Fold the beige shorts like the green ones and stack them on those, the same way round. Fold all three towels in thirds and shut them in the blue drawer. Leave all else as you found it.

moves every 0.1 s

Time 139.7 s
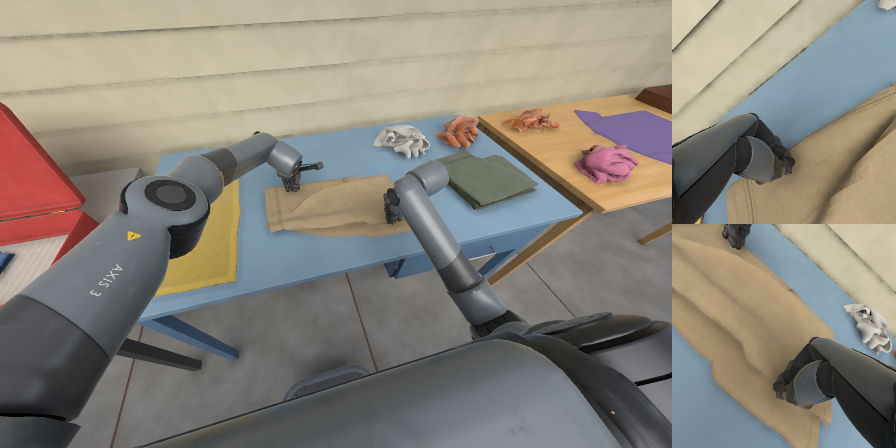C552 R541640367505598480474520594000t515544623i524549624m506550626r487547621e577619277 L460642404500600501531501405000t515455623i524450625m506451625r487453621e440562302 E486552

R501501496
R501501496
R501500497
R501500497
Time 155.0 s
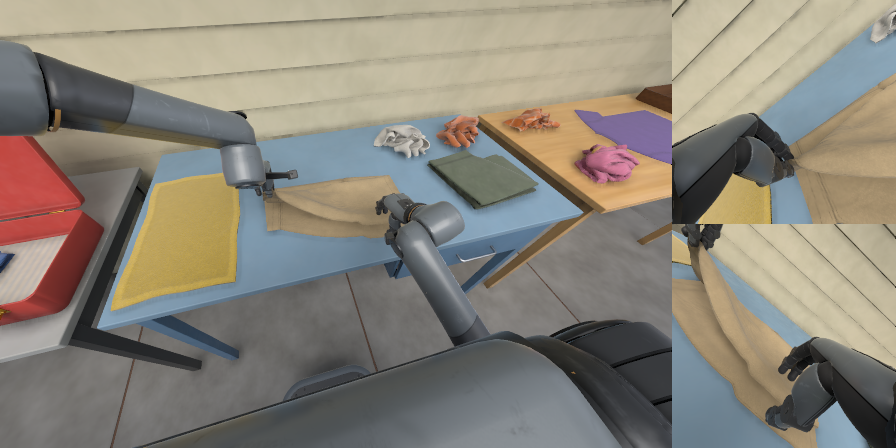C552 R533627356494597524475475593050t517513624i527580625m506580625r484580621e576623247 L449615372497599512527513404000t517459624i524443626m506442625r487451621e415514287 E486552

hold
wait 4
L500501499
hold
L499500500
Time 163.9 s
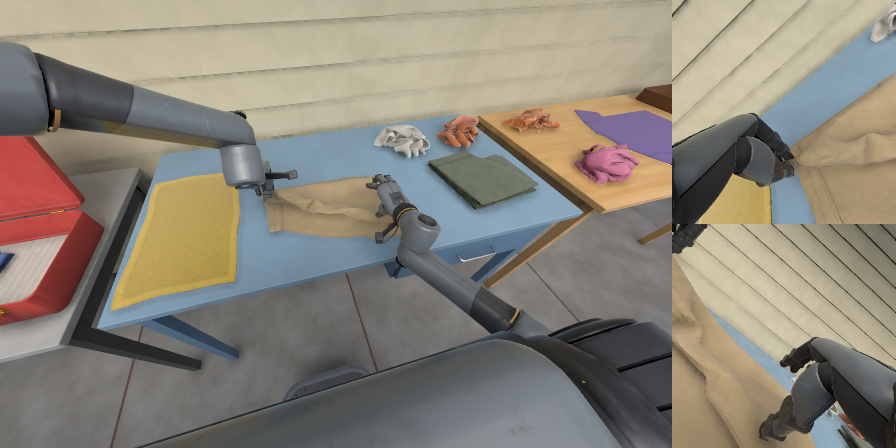C552 R528628378481578560476438574077t517501624i528593627m506595625r483594621e597611261 L449615372497599512527513404000t517459624i524443626m506442625r487451621e415514287 E486552

R508483499489492496500t500510500m500489500r501488500
R508484498487491496500t500511500i500495499m500488500r501488500
R507489498488490496500t500513500i499490500m500488500r501488500
R507494498491488495500t500511500i499488500m500488500r501490500
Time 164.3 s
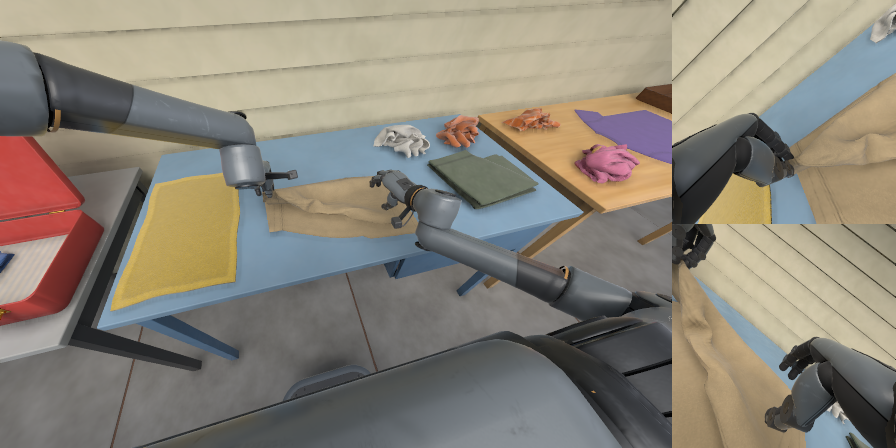C552 R531623377480588543461453579052t517514624i527584625m506581625r484580621e613588273 L449615372497599512527513404000t517459624i524443626m506442625r487451621e415514287 E486552

R509497498493487495500t500503500i499489500m500494500r500495500
R509499497494486495500t500502500i500495500m500496500r500497500
R508499496494485495500t500500499i500499500
R508499496495485495500t500510498i500495499m500495499
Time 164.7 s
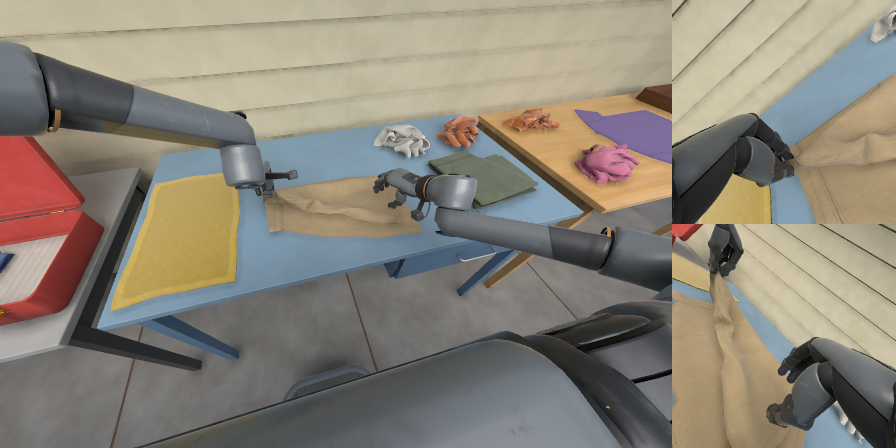C552 R535623375479593530441464572042t517517623i526577625m506576625r485576621e618565280 L449615372497599512527513404000t517459624i524443626m506442625r487451621e415514287 E486552

R508499496495487495500t500501500i500498500m500499500
R506500497496490496500t500508499i499494499m500497499
R505499498497493497500t500497501i500501500m500502500
R504500499497494498500
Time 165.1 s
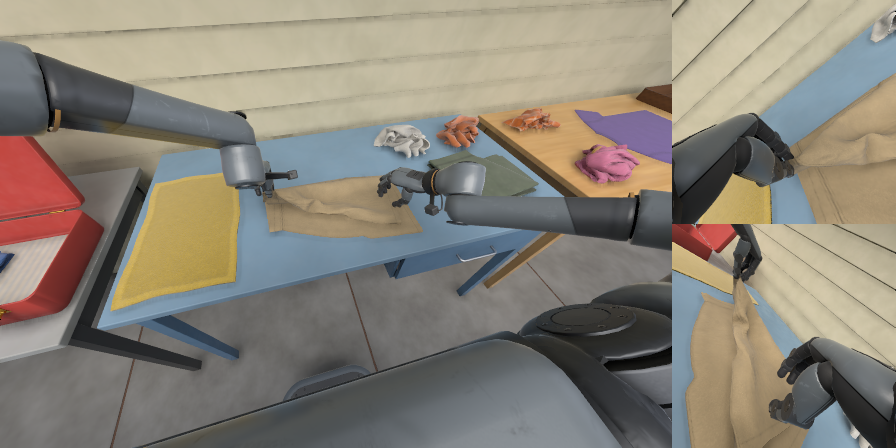C552 R538623374481596522429471565035t517522623i526573624m506574624r485575621e616549285 L449615372497599512527513404000t517459624i524443626m506442625r487451621e415514287 E486552

R503500499497494498500
R504500499498494498500
R506500500498495497500
R504500498498495497500
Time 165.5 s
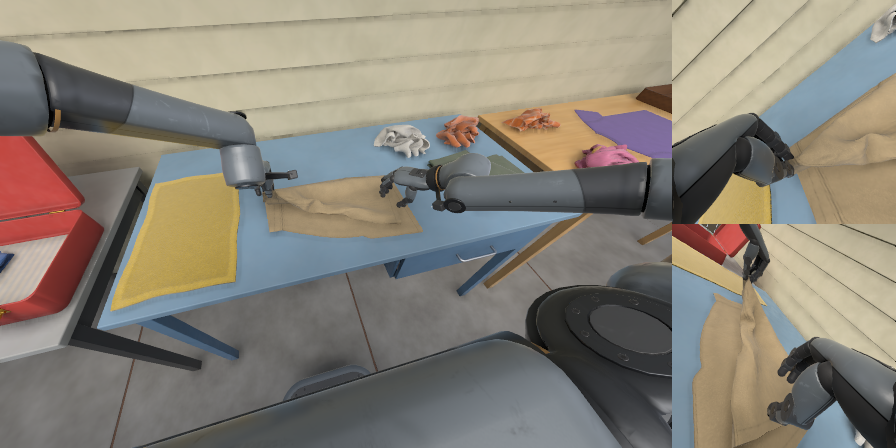C552 R540623374482597518424475559039t517519624i526575624m506575624r485575621e613539289 L449615372497599512527513404000t517459624i524443626m506442625r487451621e415514287 E486552

R502500496497494497500
R502500497497494497500
R502500498497492497500
R503501497495489496500
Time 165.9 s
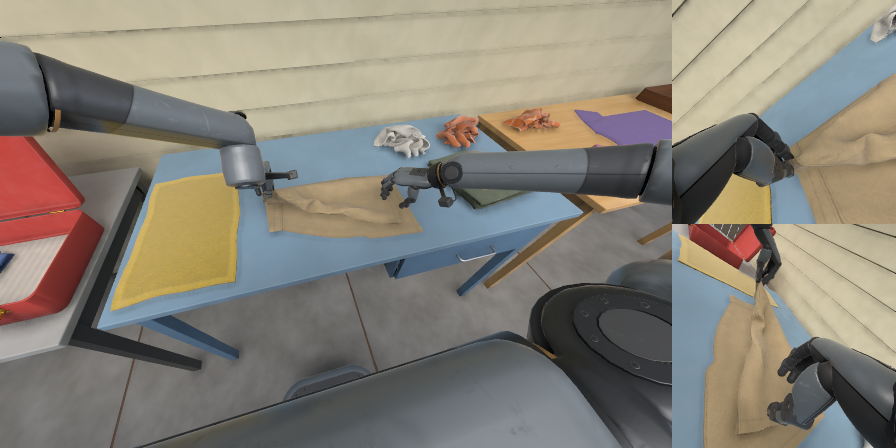C552 R541624372485598512416481552039t517519624i526575624m506575624r485575621e612537291 L449615372497599512527513404000t517459624i524443626m506442625r487451621e415514287 E486552

R503500497495486496500
R503501497496485496500
R503501497497485496500
R503503497498485496500e495502509
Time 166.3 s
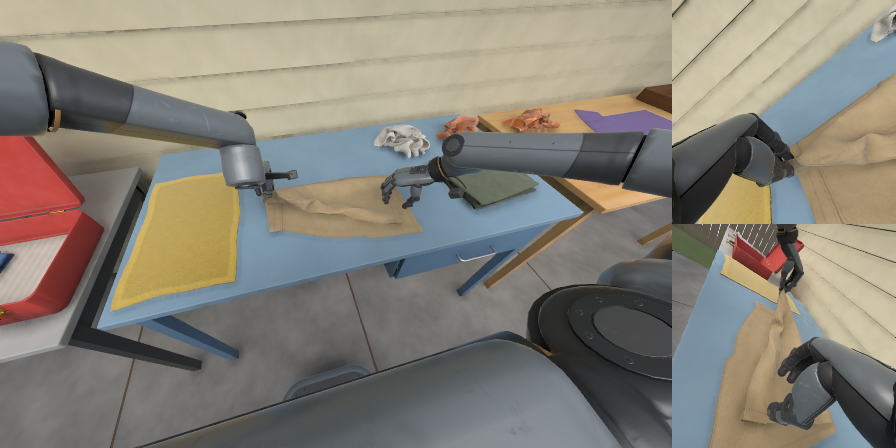C552 R543624371489599504406488532039t517519624i526575624m506575624r485575621e610539294 L449615372497599512527513404000t517459624i524443626m506442625r487451621e415514287 E486552

R504503498499484496500
R503504498500484496500
R503506498500485496500
R502506498499485497500
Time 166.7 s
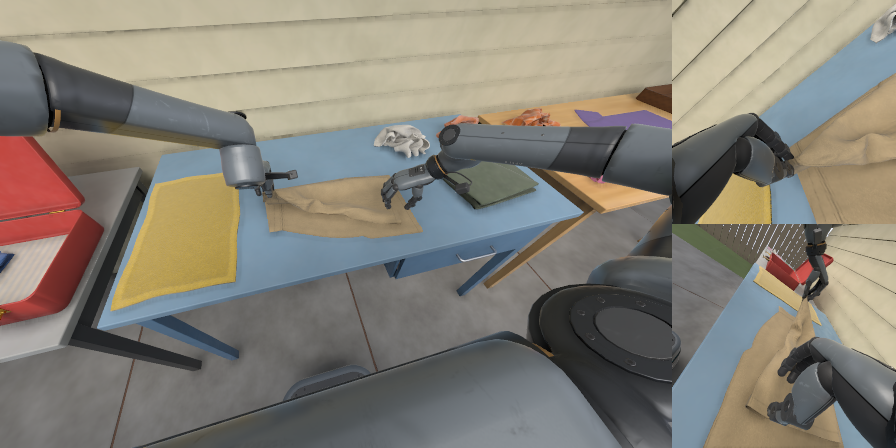C552 R544626370494600502401494509039t517519624i526575624m506575624r485575621e608541299 L449615372497599512527513404000t517459624i524443626m506442625r487451621e415514287 E486552

R502506498499485497500
R502507498499484496500
R501507498499485496500
R500506499499489497500
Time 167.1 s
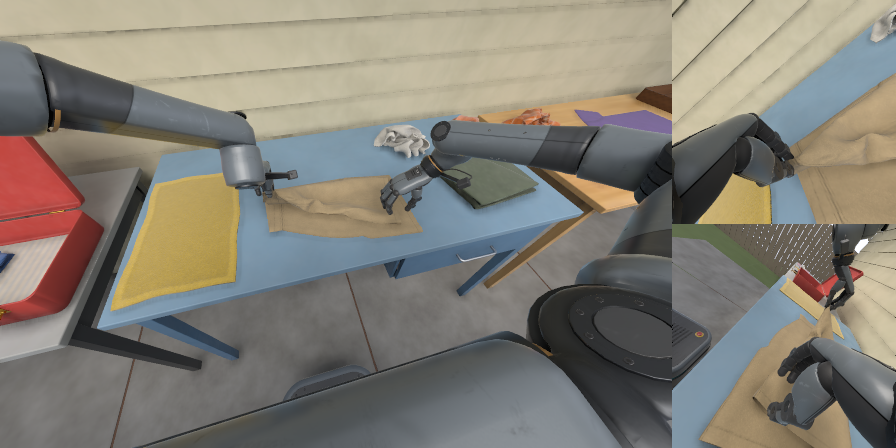C552 R545629369499600500401499487039t517519624i526575624m506575624r485575621e605545304 L449615372497599512527513404000t517459624i524443626m506442625r487451621e415514287 E486552

R500503499500493498500
hold
hold
R500500500
Rt499497500i500503501m500498499
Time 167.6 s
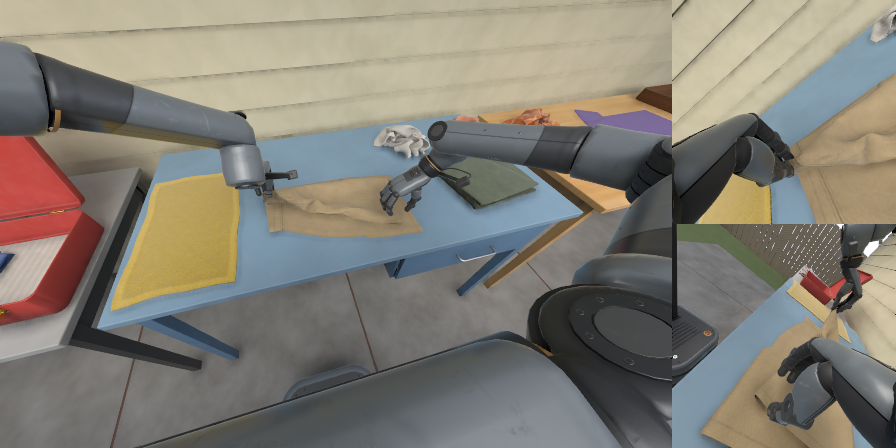C552 R545630369500600500402500482039t517519624i526575624m506575624r485575621e604546305 L449615372497599512527513404000t517459624i524443626m506442625r487451621e415514287 E486552

Rt499489501i501512502m500485491r501492497
Rt500478501i502522501m500475475r502476483
Rt501476500i502524499m500472460r502465459
Rt501479497m500484462r501475453
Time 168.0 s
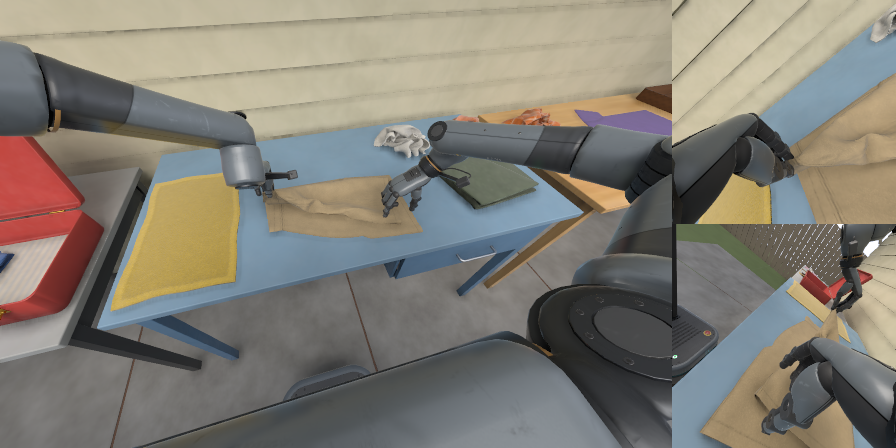C552 R545630369500600500402500483057t517499625i528596626m506550600r487550603e604546305 L449615372497599512527513404000t517459624i524443626m506442625r487451621e415514287 E486552

Rt500488497i501509498m500494480r500490465
Rm500498493r500501486
Ri500502499m500500496r500500495
Rt500502501i500498501
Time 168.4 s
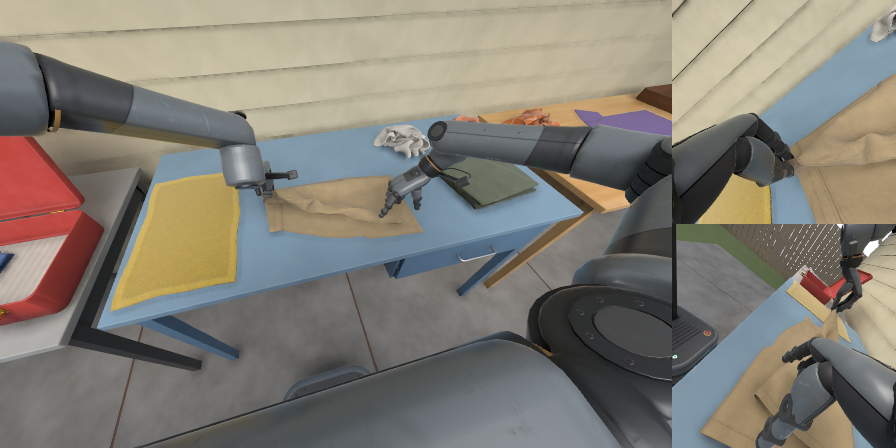C552 R545630369500600500402500483070t517487622i529604624m506543578r487541569e604546305 L449615372497599512527513404000t517459624i524443626m506442625r487451621e415514287 E486552

Rt500508502i499493501
R499500499500501500500t500512501i499489500r500500499
R499501499500502500500t500513501i499488500
R499501499500503500500i499490499
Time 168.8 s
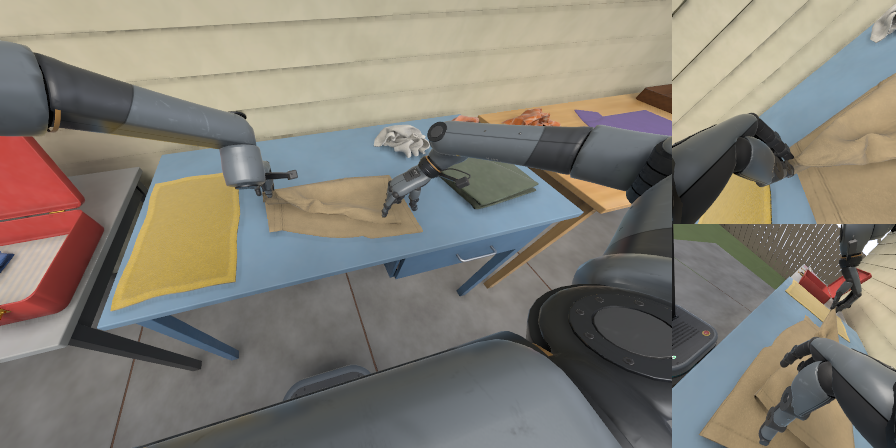C552 R545630369500600500401500484053t517498624i528592625m506544575r487540567e604546305 L449615372497599512527513404000t517459624i524443626m506442625r487451621e415514287 E486552

R499501499500503500500i499489500
R499501499500503500500t500503498i499488500
R499501499500503500500t500508499i499487500
R498501499500503501500t500511500i499488500
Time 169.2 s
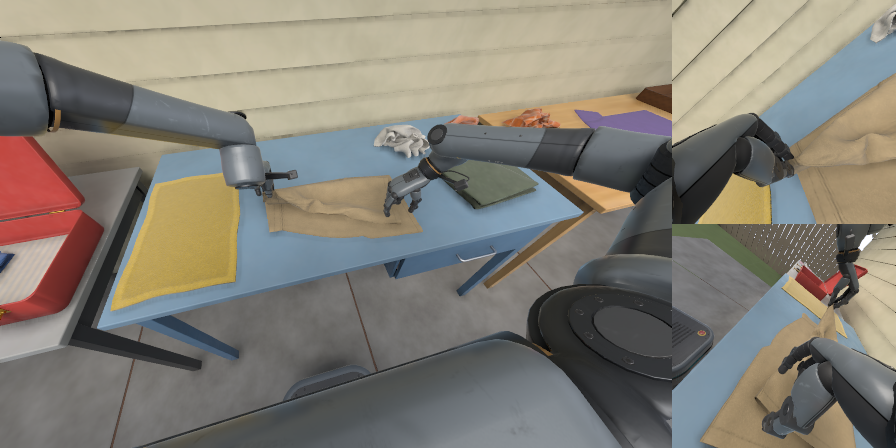C552 R544631369500600500401500489038t517506624i526578625m506544575r487540567e605545304 L449615372497599512527513404000t517459624i524443626m506442625r487451621e415514287 E486552

R498501499500503501500t500511500i500495500
R499501500500503500500t500510500i500496500
R499501500500503500500t500508500
R498501499t500499500i500496500
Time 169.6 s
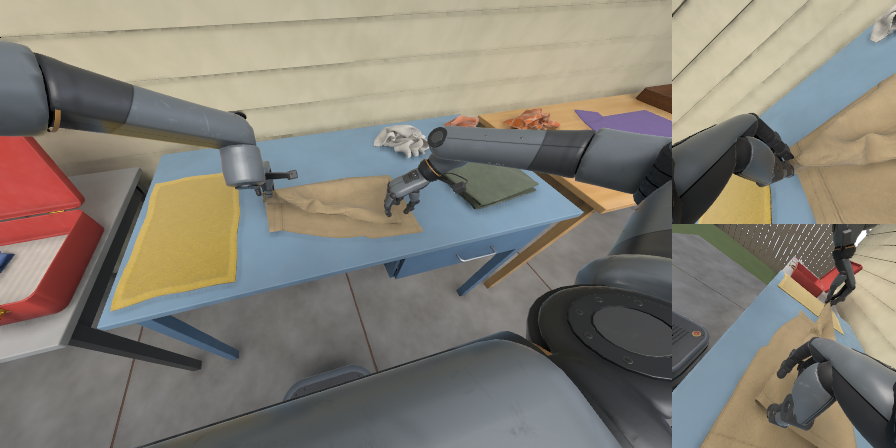C552 R544631368500600500400499493022t517518624i526571625m506544575r487540567e605545304 L449615372497599512527513404000t517459624i524443626m506442625r487451621e415514287 E486552

R498501499500502500500t500507499i499489498m500500498r500500498e500497499
R498501499500503500500t500502500i500501500m500500499r500500499e500496499
R498500499500503500500t500507499i500497499e501497498
R499501499500503500500t500501500i501506501m500500501r500500501e500498500
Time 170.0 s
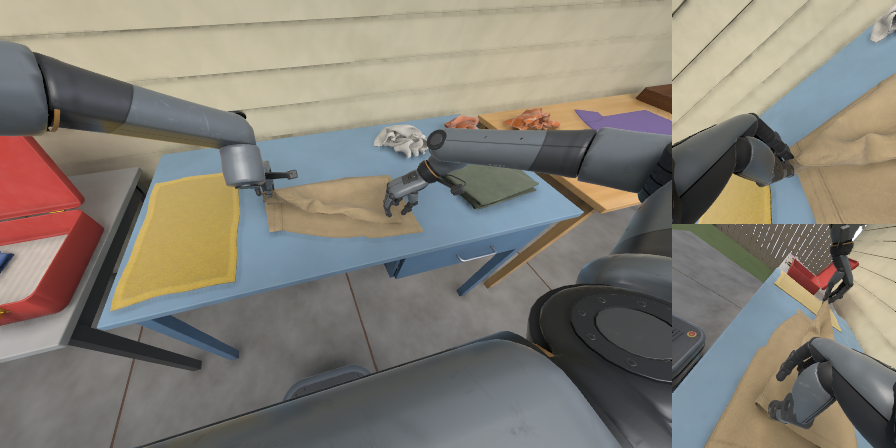C552 R543632368499600500400499497017t517522623i525567624m506544574r487540566e605544303 L449615372497599512527513404000t517459624i524443626m506442625r487451621e415514287 E486552

R499501500500503501500e500499500
R498501500500503501500e502500497
R499501499500503500500e502499497
R499501498500503500500
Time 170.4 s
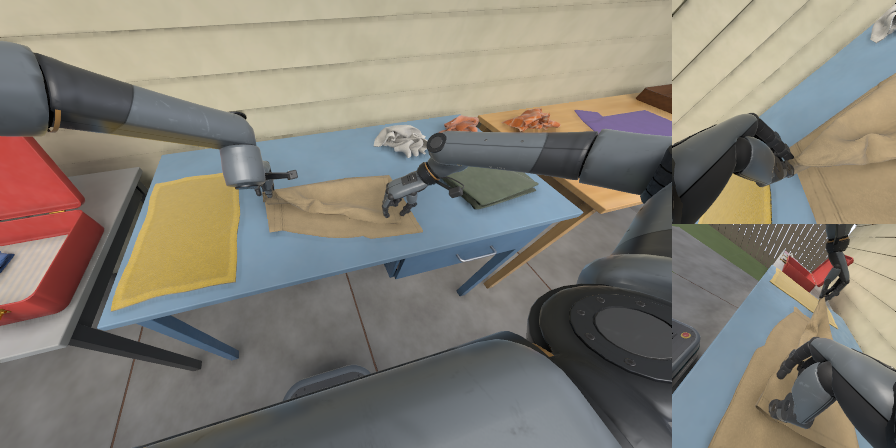C552 R542632368499600499400499502017t517523623i526570625m506544575r487540567e605544303 L449616372497599512527513404000t517459624i524443626m506442625r487451621e415514287 E486552

R498501499501503500500
R499501500501503500500
R499501500500502500500
R499501499500502500500
